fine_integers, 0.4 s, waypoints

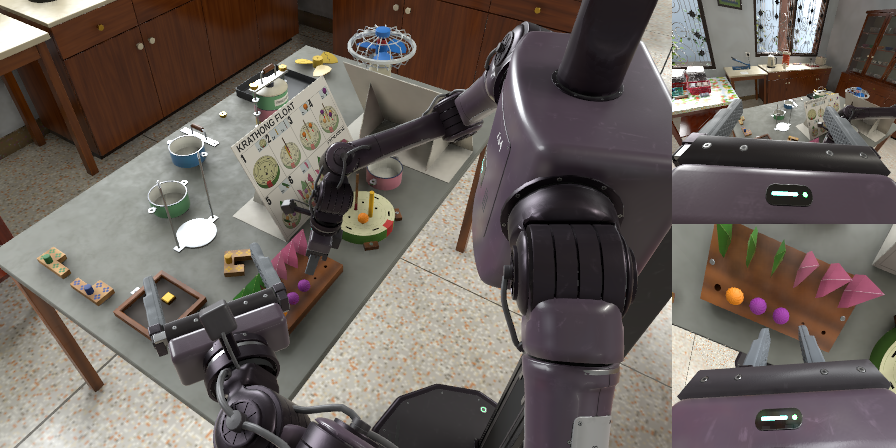R 443 -163 123, 24 8 -97, 8 -100 -6, 38. L 457 259 590, 57 -82 -7, -82 -58 0, 110. Base. Camera 246 594 1041, 13 -69 -71, -98 -19 0
44270,-16292,12304,-30498,-1108,-3706,3811,45697,25882,59027,17124,-8847,15925,11000,0,0,0

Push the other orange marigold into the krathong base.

47823,-8788,9308,-29042,-7568,-4586,3811,45696,25892,59023,17116,-8860,15933,11000,2,1,1
